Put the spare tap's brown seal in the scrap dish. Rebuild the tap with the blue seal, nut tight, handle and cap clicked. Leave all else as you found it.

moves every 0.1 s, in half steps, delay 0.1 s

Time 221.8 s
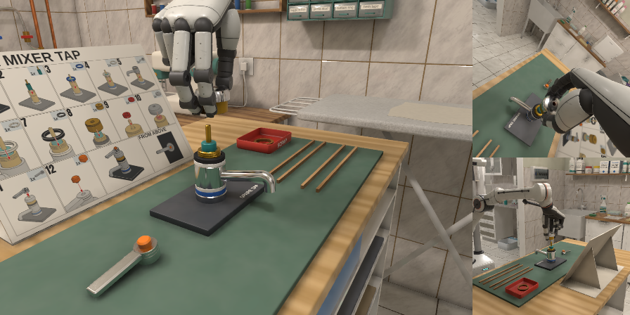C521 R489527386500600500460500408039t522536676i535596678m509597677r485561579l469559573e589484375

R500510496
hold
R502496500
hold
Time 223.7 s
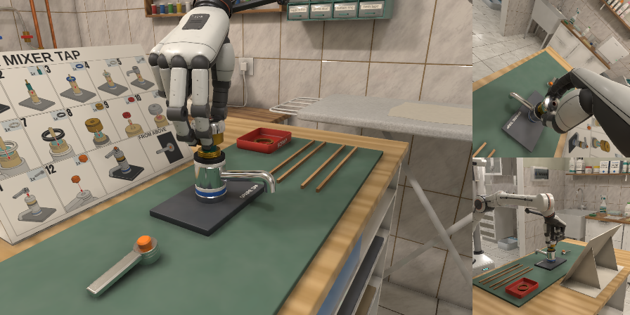C521 R488539385500600500461500408039t522536676i535596678m509597677r485561579l469559573e590483374

R504514498
R502506500
hold
hold
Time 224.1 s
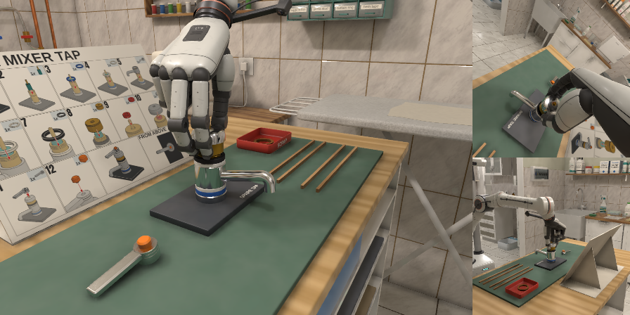C521 R488543385500600500461500408040t522535676i534596678m509596677r485561579l469559573e590483374

R504496500500518500500
R504498500500540500500
R504498500502558500500
R504498500502568500500
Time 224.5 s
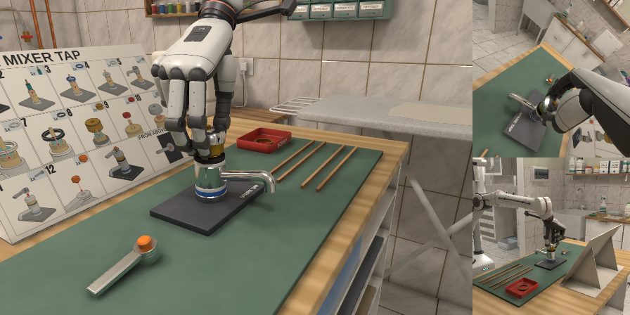C521 R488543385500600499449499414040t522535676i534596678m509596677r485561579l469559573e594479373

R504498498502570502500
R504498498504568502500
R504500498504564502500
R504500498502560500500
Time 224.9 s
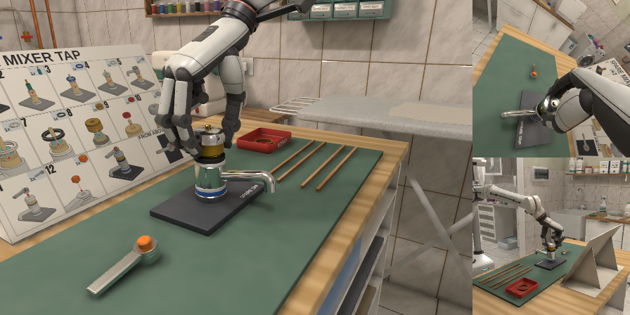C521 R488543385501600499413500451040t522535676i534596678m509596677r485561579l469559573e608468365

R504500498502554500500
R504500498504550500500
R502500498504548500500
R502500498502544500500
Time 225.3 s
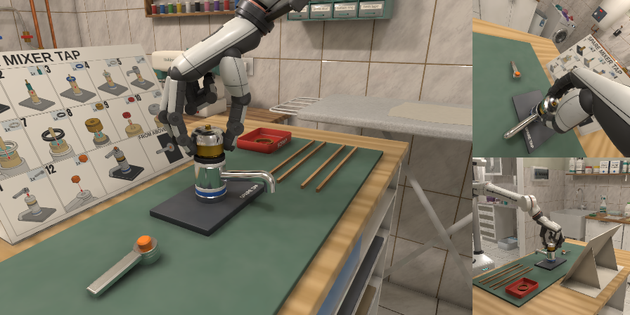C521 R488543385500600499400500492039t522535676i534596678m509596677r485561579l469559573e617463359

R502500498502542500500
R502500498502542498500
R502500498502542498500
R502500498502542498500t503533490
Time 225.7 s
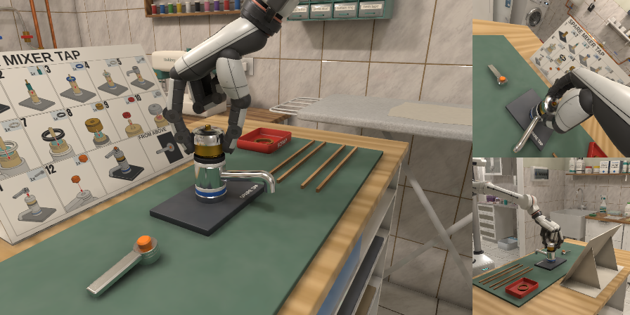C521 R488543385499600499403500525039t522535676i534596678m509596677r485561579l469559573e621462355

R502502498502546498500
R502502498502550496500
R502502498502560496500
R502502498502570498500
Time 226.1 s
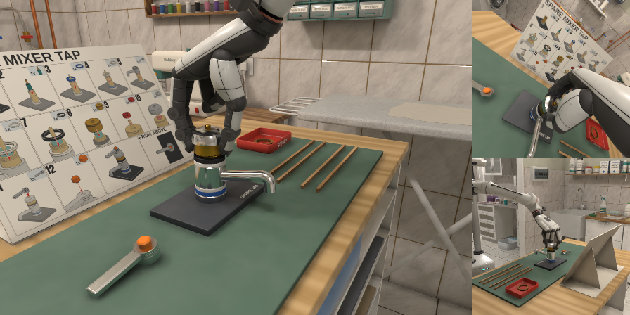C521 R488543384499600499418500557039t521535676i534596678m509596677r485561579l469559573e620462353

R502502498502578498500
R502502500500586496500
R502502500500584496500
R502502500500580496500
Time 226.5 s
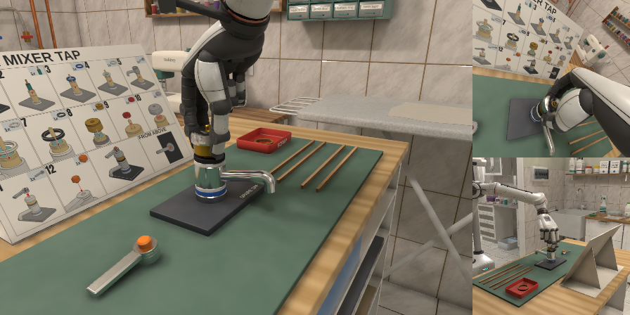C521 R488543384498600499464500593039t521535676i534596678m509596677r485561579l469559573e609466350

R502502500500578496500
R502502500500572496500
R502502500498558496500
R502504500498544496500
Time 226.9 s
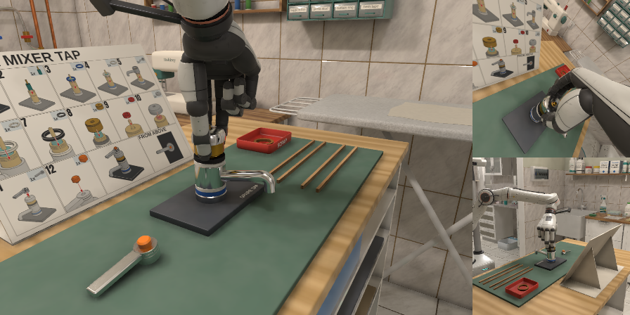C521 R488543384498600501521500598039t521535676i534596678m509596677r485561579l469559573e591477349

R502504500498524498500
hold
hold
Rt503525493i498486496m500489496
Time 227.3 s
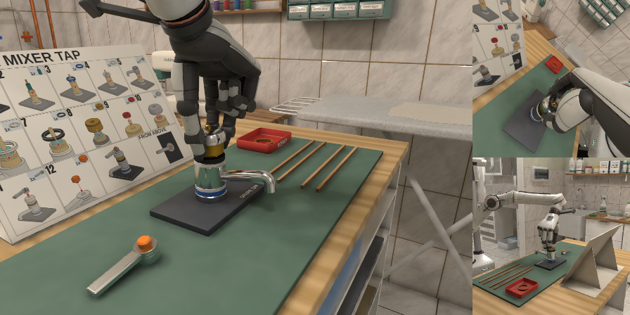C521 R488543384499600500541500591039t521535676i534596678m509596677r485561579l469559573e584484349

R502504500500498498500t501509498i499495499m500496499
Rt500499500i500501500m500501500
R502504498498498500500t500499500i500502500
R504502500498496500500t500499500i500502500m500502500
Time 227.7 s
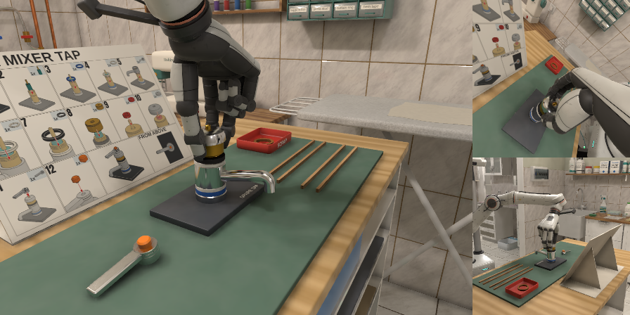C521 R488543384500600501540499592042t521534676i534597678m509597678r485561579l469559573e583484349

R504500500500492500500t500498500i500502500m500502500
R502498500500480500500t500495500i500506500m500506500r500499502l500499502
R502498500500464502500l500500504
R504496500500446502500t500498500i500503500m500503500r500497508l500499505
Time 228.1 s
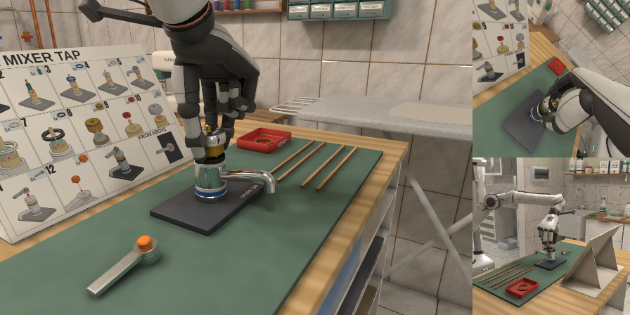C521 R488544384501600500532500595048t521531676i534600678m509601678r485561580l469559573e586482349

R504494498500432502500r500498505l501497508
R504494500500422502500r501496506
R504494500498418502500r501498505l501499503
R504496498498414504500l501500503
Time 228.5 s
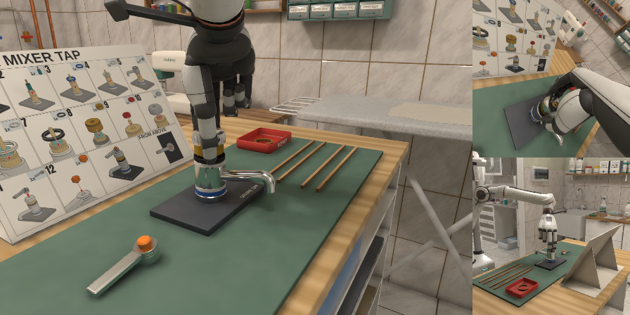C521 R488544384501600500483500599054t521529676i534603678m509604678r486557587l469556581e601470349

R504494500498414504500r500500503
R504494500498422504500r499500502
R504494500498432504500r499501502
R504496500498442504500
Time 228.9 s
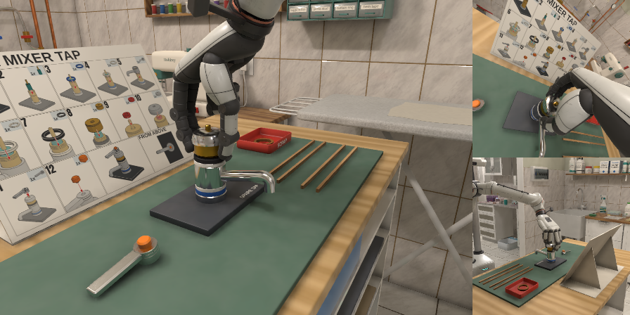C521 R488544384502600500427502569053t521529676i534603678m509604678r486556592l470556584e616463352

R502494502498448504500r500501502
R502494504500454504500
R502496504498456504500
R504498502498458504500
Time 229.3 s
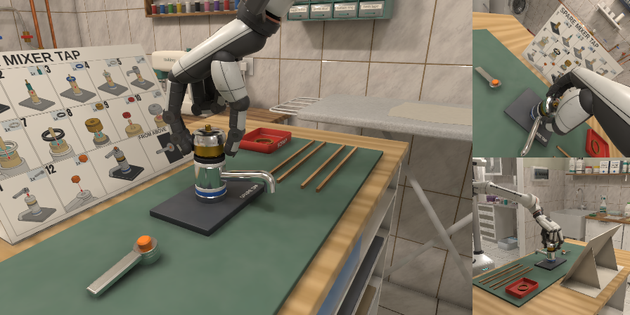C521 R488544384501600501406501534053t521529676i534603678m509604678r486557594l470556584e620462354

R504498502498458502500
R502496502498456502500
R502496502498456502500
R504496502498454500500
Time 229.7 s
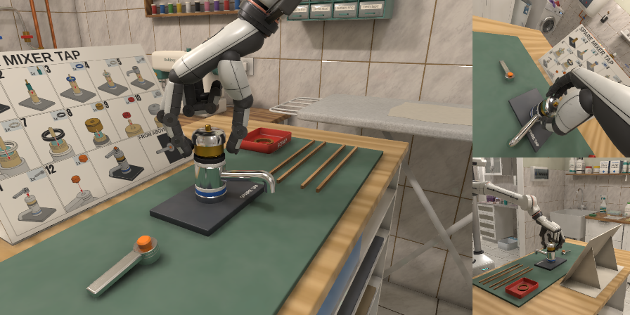C521 R488544384500600501400500501053t521529676i534603678m509604678r486557594l470556584e619463357

R502498502496448500500
R502498500496442500500
R502498502498440500500
R502496502498434500500
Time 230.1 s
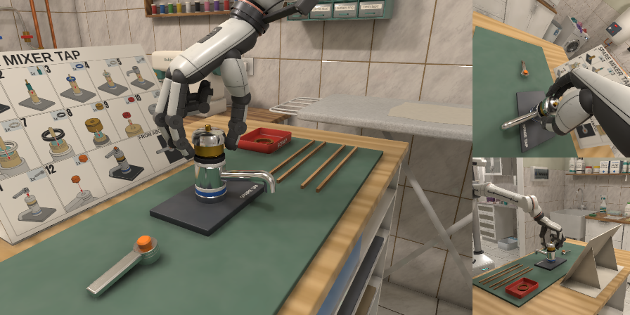C521 R488544384500600501407500463053t521529676i534603678m509604678r486557594l470556584e612466362

R502498500496430500500
R502498500496428498500
R502498502498428498500
R502498502498430498500
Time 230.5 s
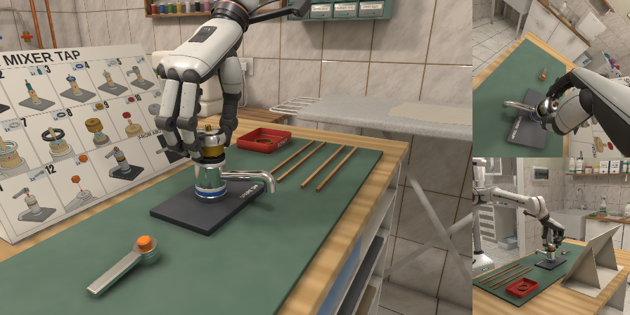C521 R488543384499600501439500421053t521529676i534603678m509604678r486557594l470556584e599475370

R504498500498436496500
R502498498498450496500
R502500498498464496500
R504500500498480496500
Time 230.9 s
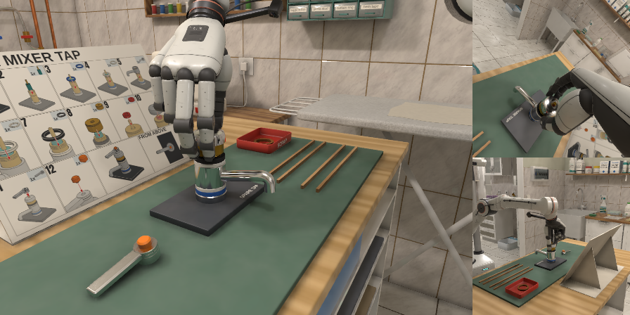C521 R488543385498600501481500402053t521529676i534603678m509604678r486557594l470556584e584490376

hold
hold
R504498498500500498500
hold
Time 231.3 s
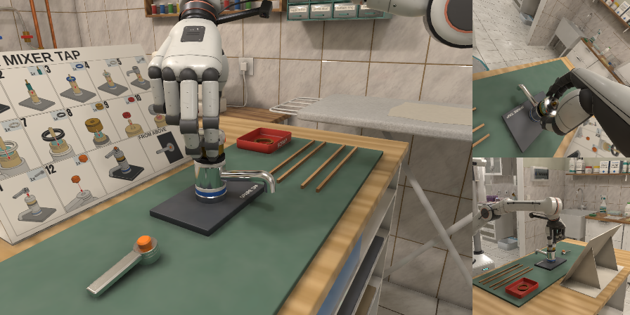C521 R488543385500600500490500400053t521529676i534603678m509604678r486557594l470556584e580495377

Rt500502500i500497500m500498500
Rt500505500i500494500m500495500
hold
R502498500500502500500t500504500i500494500m500495500
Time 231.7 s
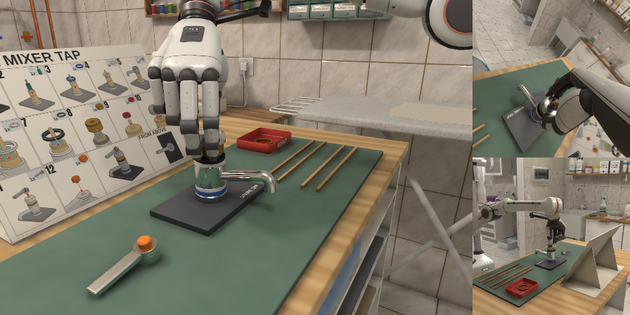C521 R488543384500600500490500400049t521531676i534601678m509602678r486557594l470556584e580496377

R502498500500504500500t500499500i500499500m500496500
R504498500500508500500m500496500
R504498500500512502500t501504499i499496499m500499499
R504498500500522502500t502519497i499489498m500494498r500501497l501500498
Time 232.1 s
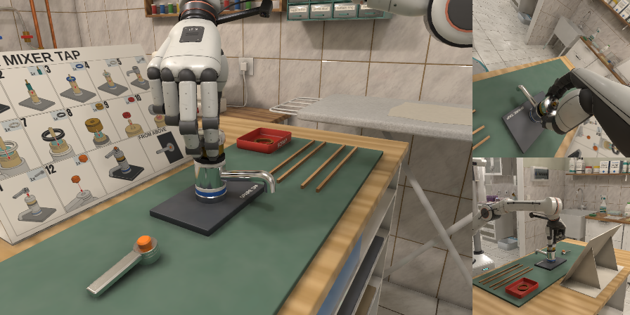C521 R488543384501600500487500401045t521531677i534598679m509597678r486557594l470556584e581494377

R504498502500532500500t503531492i498484496m499488495r500500496l501501496
R504496502500548502500t504536490i498482495m499485495r500500496
R504496500502564502500i497481495m499484495r500500496l501501496
R504496498502572502500m500484495r500500496l501501497
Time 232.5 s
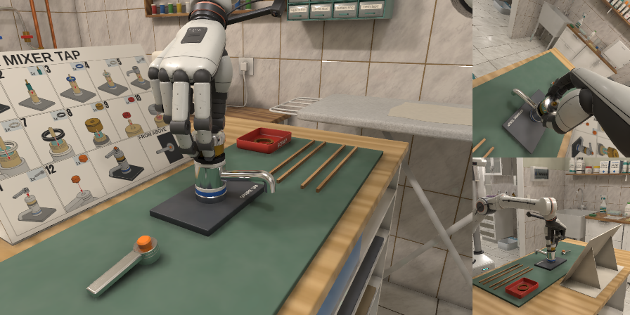C521 R488543385501600499463500407040t520534676i534596678m508596677r486557590l470557581e589484374

R504498498502574504500r500501496l500501497
R504498500502574504500r500501496l500501497
R504498498502572502500
R504498498502566502500r500501496l500501497
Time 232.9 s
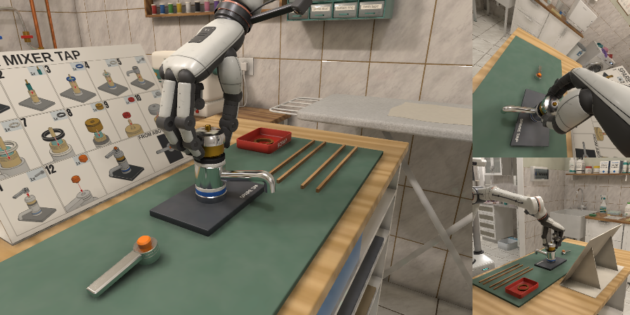C521 R488543385501600499419500441040t520534676i534596678m509595677r486558586l470558577e605470367

R504498498504562502500
R504498498504556502500r499501497l500501497
R504498498504550502500r499501497
R504498498502548500500
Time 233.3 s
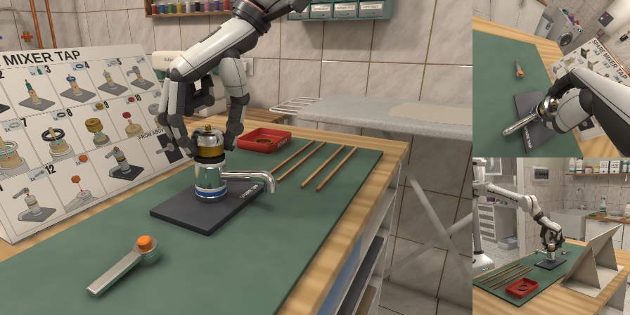C521 R488543385501600499401500484040t520534676i534596678m509595677r486559582l469559574e616464360

R504498498502546500500r500502499
R504498498502544500500
R504498496504542500500
R504500496502542498500
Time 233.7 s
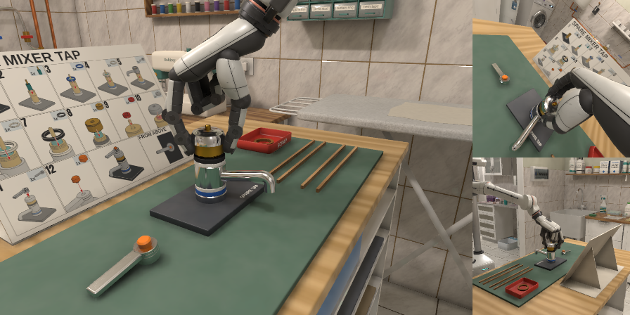C521 R488543385500600499402500520040t520534676i534596678m509596677r486560580l469560572e620462356

R504500498502546498500
R502500498502552498500
R502500498502556498500
R502500498502566498500
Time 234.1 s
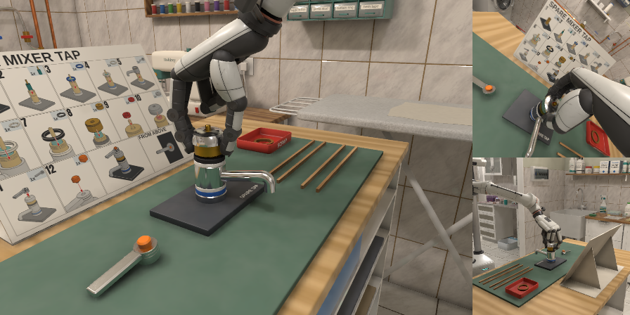C521 R488543385500600499415500553040t520534676i534596678m509596677r486561580l469560572e620462353

R502500498502576498500
R502500498502584498500
R502500498502586496500
R502500498502586496500
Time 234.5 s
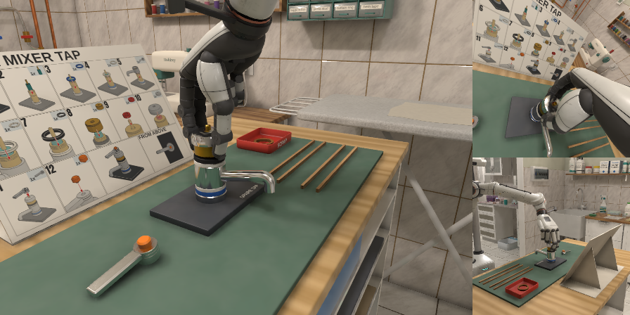C521 R488543385499600499457500590040t520534676i534596678m509596677r486561580l469560572e611465350

R500498498500582496500
R500498500500576496500
R502498500500570498500
R502498500500558498500
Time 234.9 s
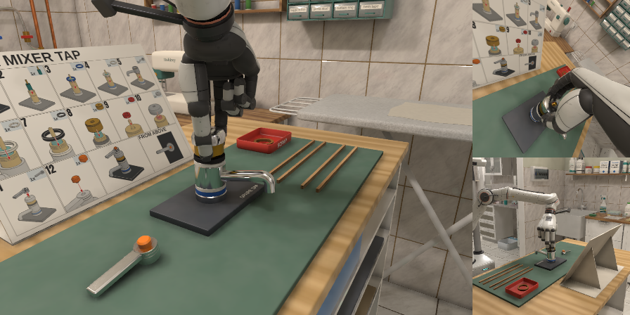C521 R488544384499600500519500598040t520534676i534596678m509596678r486561580l469560572e592477349

R502498500500544498500
R500500500498526498500
R500500500498510498500
Rt506535490r499501499
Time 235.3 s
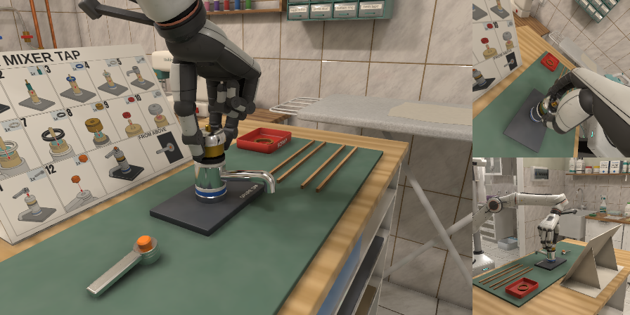C521 R488544384499600500551500586040t520534676i534596678m509596678r486561580l469560572e580488350

hold
R502498498500500500500t506533490i498482495m499485494
Rt503516497i499491498m500493498
R502498500500498500500t499500500i499500500m501500500r501500500
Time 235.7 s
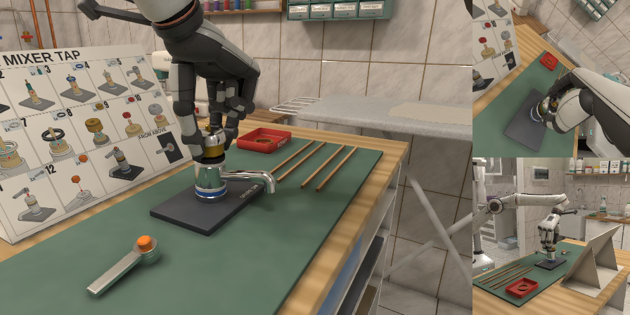C521 R488544384500600500551500586040t520534676i534596678m509596678r485561579l469560572e579489350

Rt499499500i500501500m500501500
R502500500500498500500t500499500i500502500m500502500
R502500498500496500500t500499500i500502500m500502500
R502498498500494500500t500497500i500503500m500503500
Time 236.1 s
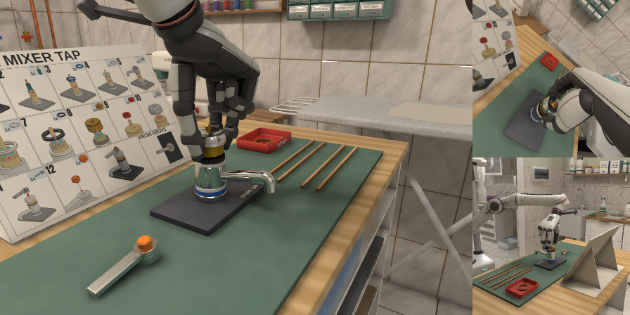C521 R488544384500600500551500586045t519532677i534598679m509598678r486561580l469560572e579489350

R504496500500486500500t501495500i500506500m500506500r499499502l500499502
R504498500500472502500t501498500m500505500r499497509l501497507
R504496500500456502500i500503500m500503500r500498506l500498505
R504496498500442500500t501501500r500499504l501498508
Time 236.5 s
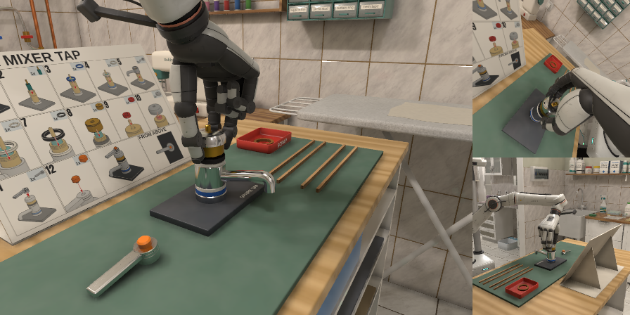C521 R488544384500600500540500592054t520528677i534604679m509604678r486559583l469558575e583484349

R502496498500432502500r500498505l501499506
R502496500498424502500i500499499
R504494500498420504500r500498504
R504496498500416504500r500500503l500500501
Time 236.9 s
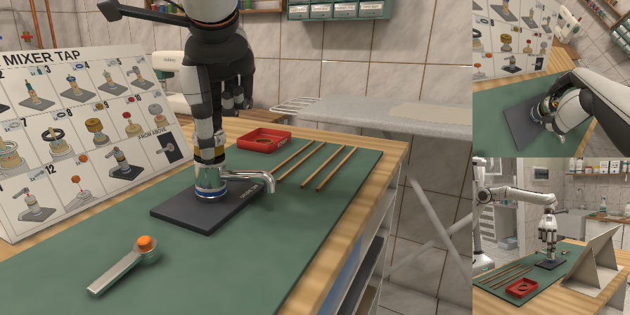C521 R488544384502600500490500599054t521529677i534604678m509604678r486556590l470556583e599471349

R506496498500414504500r500501502
R506496500498420504500r500501502
R504494502498426504500
R502494502498434504500
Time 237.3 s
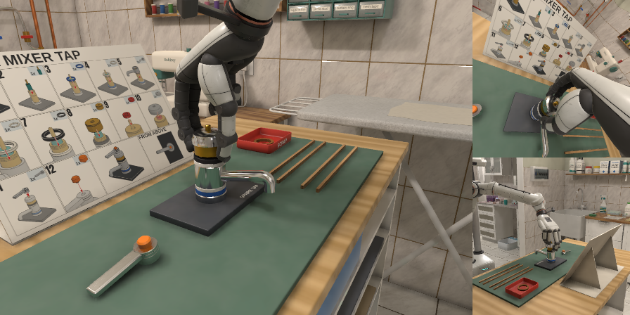C521 R488544384502600500433501574053t521529677i534603678m509604678r486557593l469556584e615463351

R502494502498444504500
R504496502498450504500
R504496502498454504500
R502498502498456504500
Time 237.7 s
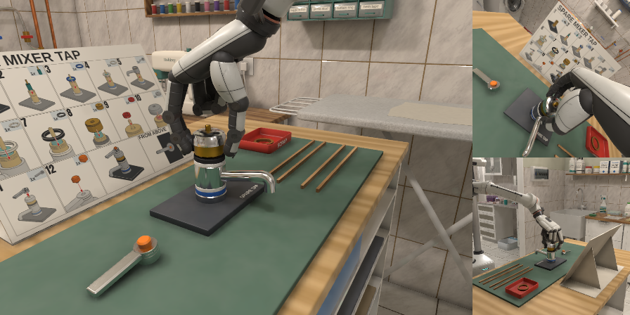C521 R488544384501600501407501537053t521529677i534603678m509604678r486557594l469556584e620462354

R502498502498458502500
R502498502498456502500
R504498502498454502500
R504498504498452500500
